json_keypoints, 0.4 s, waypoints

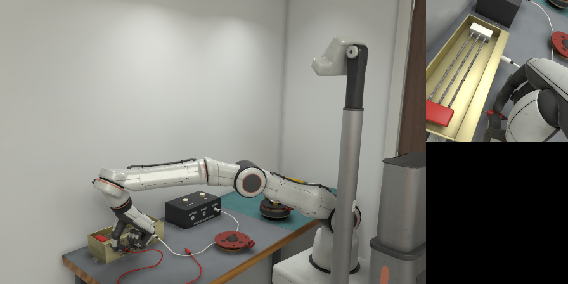R 461 595 885, 18 24 -96, 7 -97 -23, 0, tips 26 52 155, 27 77 157, 9 64 88, -15 62 78, -32 60 71. Camera -605 1065 1489, 77 -60 -20, -62 -79 1
{"arm": {"points": [439.8, 566.8, 999.5, 460.5, 605.0, 887.2, 461.8, 585.5, 882.6], "thumb": [26.5, 51.7, 155.3], "index": [27.5, 77.3, 157.3], "middle": [9.5, 64.4, 87.6], "ring": [-14.8, 61.7, 78.2], "little": [-32.1, 60.3, 70.9]}}

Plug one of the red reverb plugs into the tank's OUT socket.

{"arm": {"points": [441.8, 566.4, 1000.1, 462.9, 604.9, 887.9, 464.3, 585.0, 883.3], "thumb": [30.0, 76.7, 140.3], "index": [31.1, 55.4, 142.2], "middle": [9.5, 64.2, 88.8], "ring": [-14.3, 62.0, 78.8], "little": [-30.9, 59.8, 72.1]}}
